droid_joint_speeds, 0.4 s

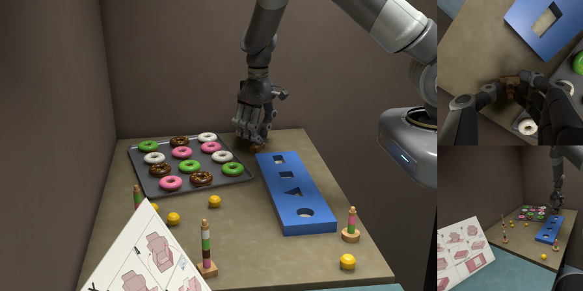R joints 11 44 -49 110 -118 -56 69, 397 -382 54, 1 1 -100, 77 64 2, 30, tips 0 -28 176, 30 25 178, 0 25 178, -30 25 178. Torso joints 734. Camera 621 985 629, -7 -91 -40, -100 9 -3

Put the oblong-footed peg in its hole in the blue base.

[0.00, 0.02, 0.01, 0.01, 0.01, 0.04, -0.03, 0.80, 0.000, 0.000, 0.000, 0.000, 0.000, 0.000, 0.000, 0.000, 0.000, 0.000, 0.000, 0.000, 0.000]
